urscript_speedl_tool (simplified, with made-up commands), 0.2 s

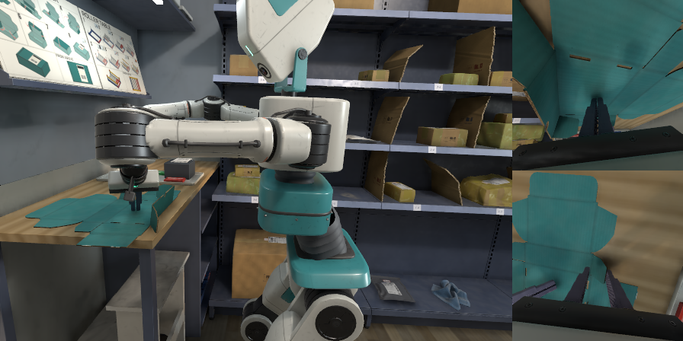R -447 290 987, 0 99 -14, 1 14 99, 39. L -375 320 854, -27 75 60, -92 -1 -39, 3. Base. Camera 339, 1 21 98, 100 -4 0

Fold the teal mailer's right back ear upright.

right: speedl(in_tool([-0.001, -0.147, -0.045, 0.00, 0.00, 0.00]), a=5)
right: rq_move(179)
left: speedl(in_tool([0.000, 0.000, 0.000, 0.00, 0.00, 0.00]), a=5)
left: rq_move(241)
set_base([0.000, 0.000, 0.00])
